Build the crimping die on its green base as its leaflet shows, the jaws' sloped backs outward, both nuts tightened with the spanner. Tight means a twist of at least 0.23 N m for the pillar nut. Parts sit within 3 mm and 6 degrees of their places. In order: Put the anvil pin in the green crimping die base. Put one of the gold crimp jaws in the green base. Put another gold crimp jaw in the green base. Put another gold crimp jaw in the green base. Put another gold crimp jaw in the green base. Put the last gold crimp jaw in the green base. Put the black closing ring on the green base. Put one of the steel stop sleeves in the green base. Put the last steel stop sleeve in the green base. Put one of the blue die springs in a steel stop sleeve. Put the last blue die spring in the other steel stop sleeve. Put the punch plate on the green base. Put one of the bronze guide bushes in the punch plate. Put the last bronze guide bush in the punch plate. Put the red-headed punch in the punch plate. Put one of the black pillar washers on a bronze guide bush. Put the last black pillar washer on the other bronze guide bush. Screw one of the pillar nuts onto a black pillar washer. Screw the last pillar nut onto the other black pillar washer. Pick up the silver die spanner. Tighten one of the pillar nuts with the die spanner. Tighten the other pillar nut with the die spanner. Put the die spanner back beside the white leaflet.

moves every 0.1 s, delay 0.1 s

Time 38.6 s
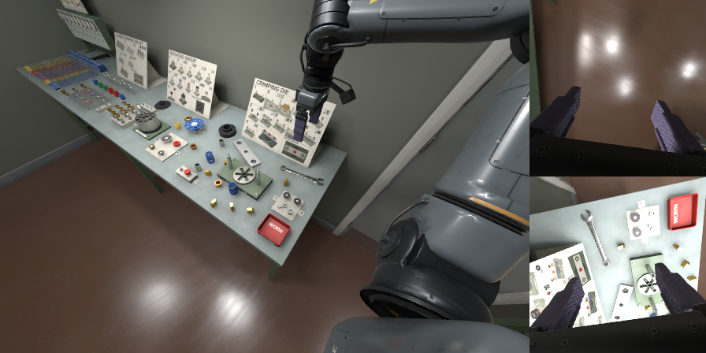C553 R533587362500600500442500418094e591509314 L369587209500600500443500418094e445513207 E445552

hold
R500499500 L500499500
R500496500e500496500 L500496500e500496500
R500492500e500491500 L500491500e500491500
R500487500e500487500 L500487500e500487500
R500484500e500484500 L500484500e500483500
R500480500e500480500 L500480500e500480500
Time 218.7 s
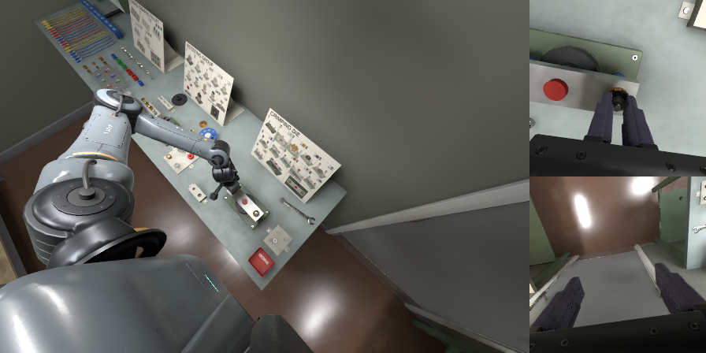C569 R620587180500600500430500572094e562509131 L460710313500600500430500572017e401598333 E545569

L500500500500502500500
L500500500500514500500
L500500500500529500500
L500500500500542500500e503496503
L500500500500552500500
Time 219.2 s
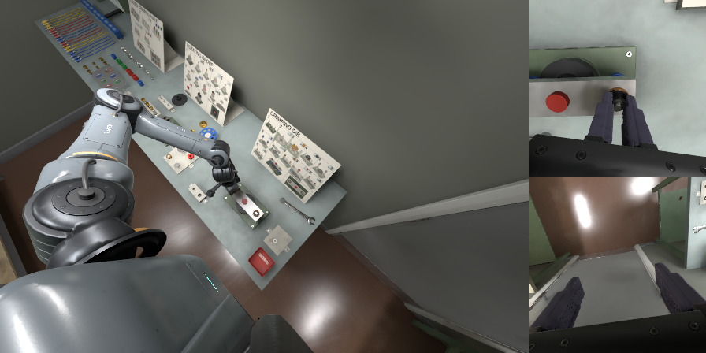C569 R620587180500600500430500572094e562509131 L460710313500600500455500589016e401598333 E545569

L500500500500556500500
L500500500500556500500
L500500500500556500500
L500500500500556500500e504495504
L500500500500556500500
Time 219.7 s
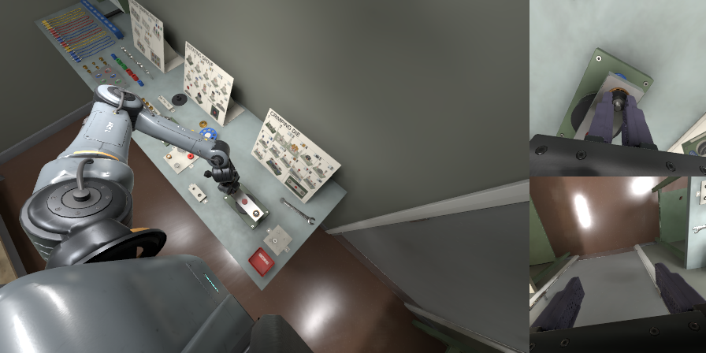C569 R620587180500600500430500572094e562509131 L460710313500600500556500583016e402596334 E545569

L500500500500556500500
L500500500500556500500
L500500500500556500500
L500500500500556500500e505495503
L500500500500557500500
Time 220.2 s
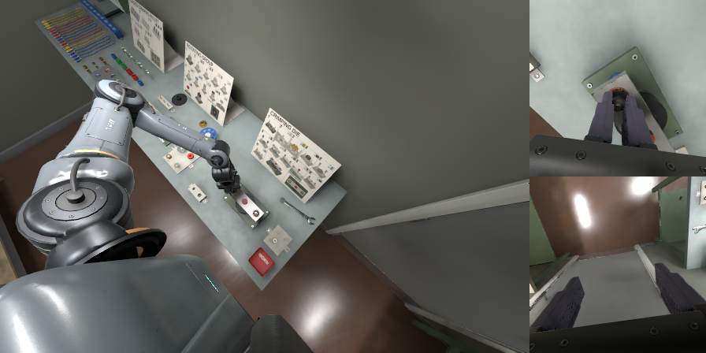C569 R620587180500600500430500572094e562509131 L460709313500600500600500491016e403594335 E545569

L500500500500557500500
L500500500500556500500
L500500500500556500500e506496503
L500500500500556500500
L500500500500556500500
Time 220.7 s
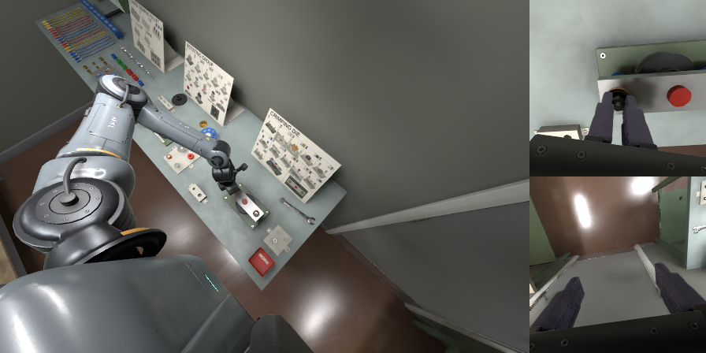C569 R620587180500600500430500572094e562509131 L460710313500600500539500408016e406592337 E545569

L500500500500556500500
L500500500500556500500e506496503
L500500500500556500500
L500500500500557500500
L500500500500555500500e507495503
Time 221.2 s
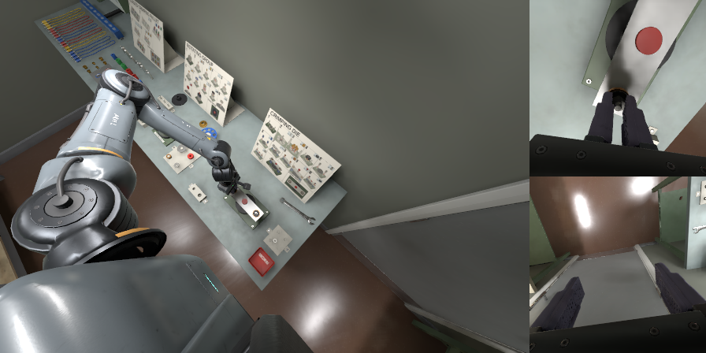C569 R620587180500600500430500572094e562509131 L460710313500600500438500421016e409590338 E545569

L500500500500547500500
L500500500500536500500
L500500500500520500500
hold
hold
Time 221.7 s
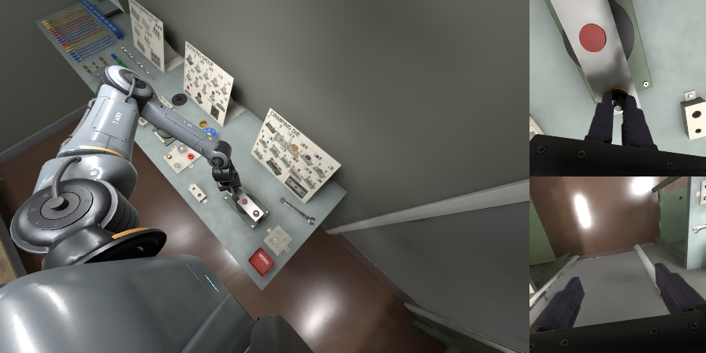C569 R620587180500600500430500572094e562509131 L460710313500600500403500476016e411588339 E545569

L500500500500500500509
hold
hold
hold
L500500500500497500500
L500500500500486500500
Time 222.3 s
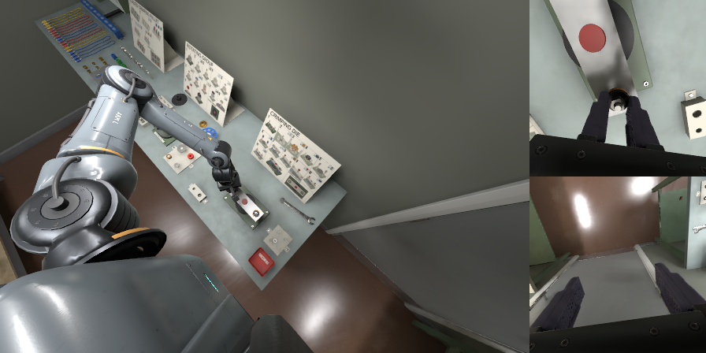C569 R620587180500600500430500572094e562509131 L460710313500600500403500475025e411588339 E545569

L500500500500473500500
L500500500500460500500
L500500500500451500500e495503498
L500500500501447500500
L500500500501446500500
